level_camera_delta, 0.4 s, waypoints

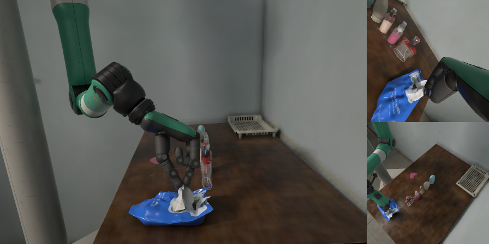R -16 282 519, 10 94 -33, 97 -2 24, 0, tips 22 47 152, 25 66 154, 9 56 79. Camera 385, -1 27 96, 100 5 0

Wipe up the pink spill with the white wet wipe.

R500497500500500500500t501507498i501494498m500500500
